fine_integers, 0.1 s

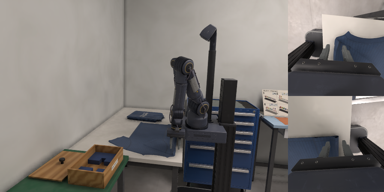R 200 -322 60, 4 0 -100, -100 0 -4, 38. L 200 316 59, 2 0 -100, 100 0 2, 39. Base. Camera 164 1645 614, 18 -97 -17, -98 -19 2
19971,-32153,5958,-22009,22014,-340,3849,19999,31580,5925,22135,22065,299,3876,0,0,0

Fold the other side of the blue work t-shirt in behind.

20347,-32172,7420,-22071,22078,-186,4149,20376,31562,7385,22206,22135,162,4176,20,-21,2
